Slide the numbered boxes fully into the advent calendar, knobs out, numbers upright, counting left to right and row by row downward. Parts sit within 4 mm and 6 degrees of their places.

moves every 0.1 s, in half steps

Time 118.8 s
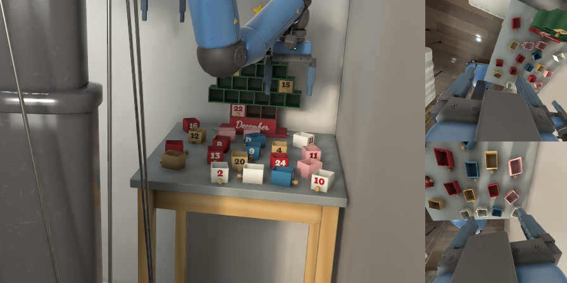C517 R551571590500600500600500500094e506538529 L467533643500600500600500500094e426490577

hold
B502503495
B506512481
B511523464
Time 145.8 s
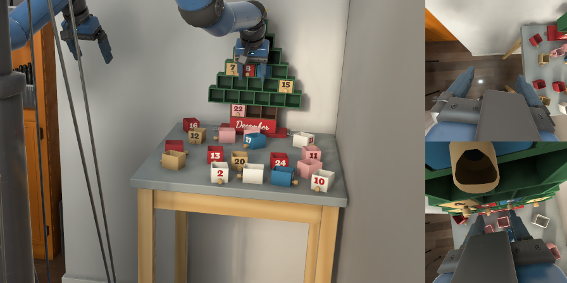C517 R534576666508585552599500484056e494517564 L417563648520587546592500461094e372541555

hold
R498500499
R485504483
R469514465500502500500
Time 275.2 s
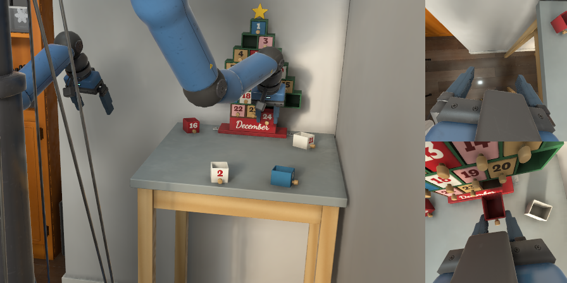C517 R546605654508585552599500485040e498560555 L417600648520587546592500461094e372578555

R506498526
R501498507
hold
hold
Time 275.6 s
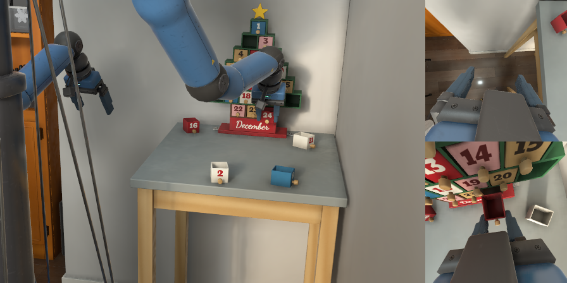C517 R546604656508585553599500484040e499558557 L417600648520587546592500461094e372578555

R503502508
R506502518
R506500526
R506500533
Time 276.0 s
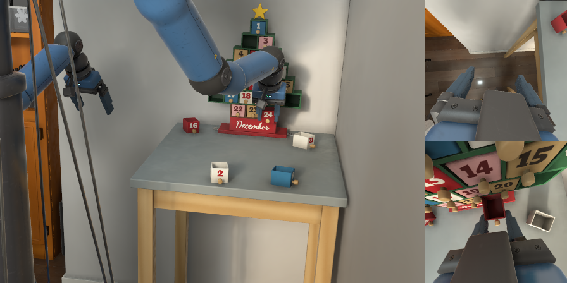C517 R547605660508585553599500485041e500555561 L417600648520587546592500461094e372578555

R506498537
R507500535
R505500524
hold
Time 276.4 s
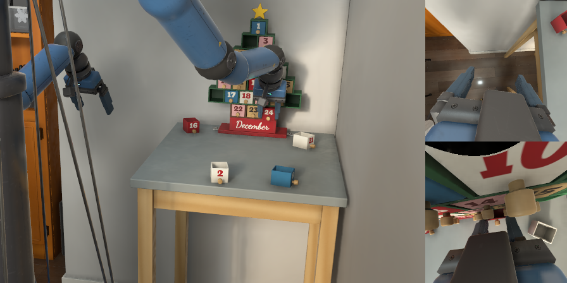C517 R548605667508585552599500484040e503547567 L417600648520587546592500461094e372578555

hold
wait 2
R498500499500500500516
hold
hold
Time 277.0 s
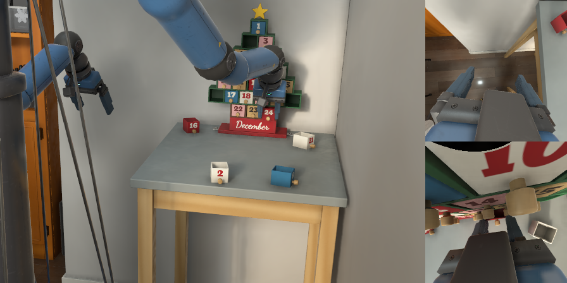C517 R548605666508585553599500484040e503547567 L417600648520587546592500461094e372578555

hold
hold
hold
R502498496
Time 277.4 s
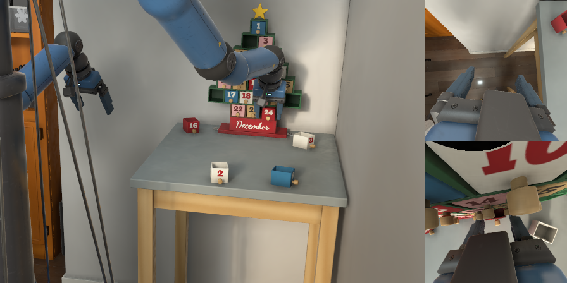C517 R548605666508585553599500485056e503547567 L417600648520587546592500461094e372578555

R497500477
R488506460
R471512462
R456514475
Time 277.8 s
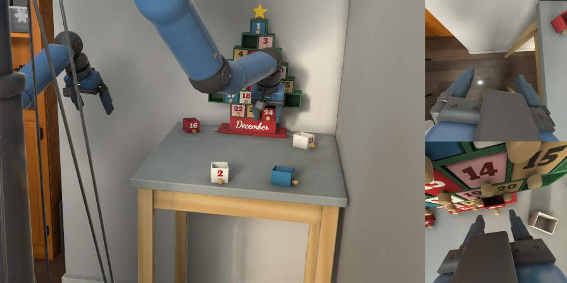C517 R545606660508585553599500484056e499555560 L417600648520587546592500461094e372578555

R458512496
R472506514
R491502527
R502500531
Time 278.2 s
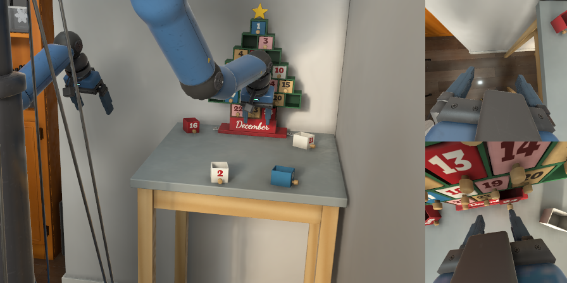C517 R539608662508585553599500484056e496556561 L417600648520587546592500461094e372578555

R504498526
R503498514
hold
R501498503501500498500
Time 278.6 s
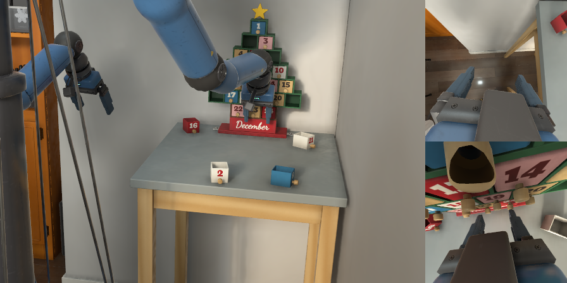C517 R540608665508585552599500484056e497553564 L417600648520587546592500461094e372578555

hold
hold
R490496472500498500500
R481494438497496501500
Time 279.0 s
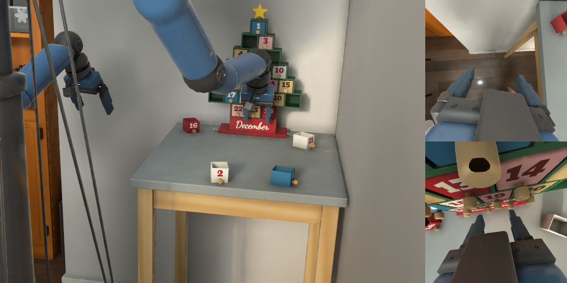C517 R539608663509585552599500485056e496555562 L417600648520587546592500461094e372578555

R470498407495496502500
R459496390493494501500
R454500381491492501500
R455500379491492501500
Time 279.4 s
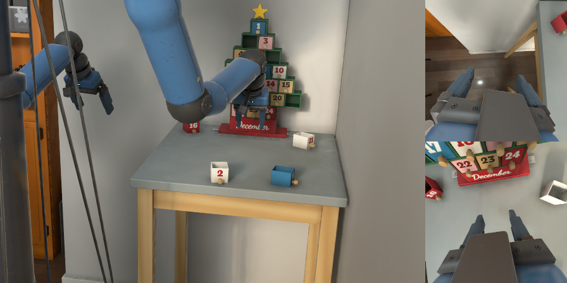C517 R531607640506587548599499489056e488569544 L417600648520587546592500461094e372578555

R456502382490492502500
R454502381490492502500
R455502379491492501500
R455500379491492501500
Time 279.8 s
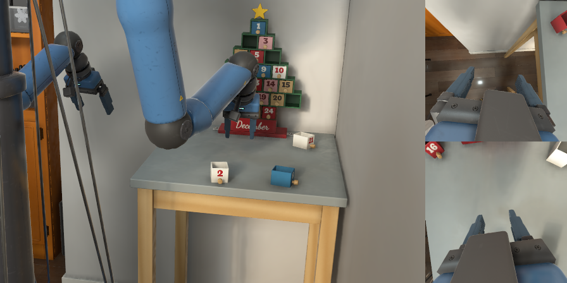C517 R522607614503590543600499495056e479577525 L417600648520587546592500461094e372578555

R454500381490492502500
R454500381490492502500
R457500386491492501500
R461502397491492501500
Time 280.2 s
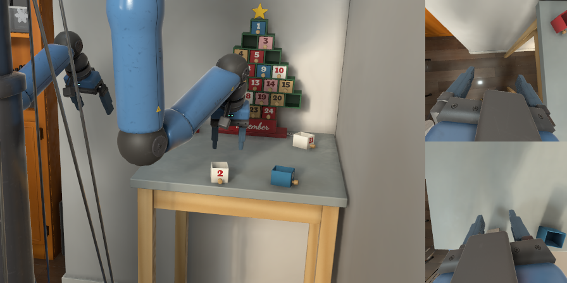C517 R513607588500593538600499501056e467580507 L417600648520587546592500461094e372578555

R472504423493494501500
R482506449496496500500
R489506474
R497502492
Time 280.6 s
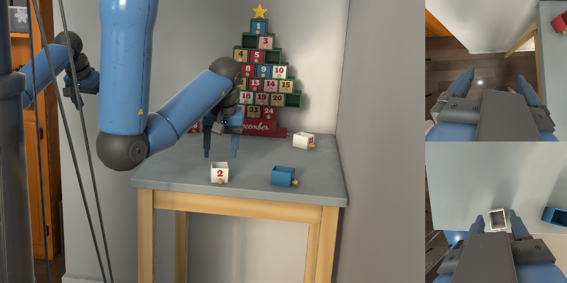C517 R509608576499594535600500504056e460579499 L417600648520587546592500461094e372578555

hold
hold
R500530500
R500560500500498500500
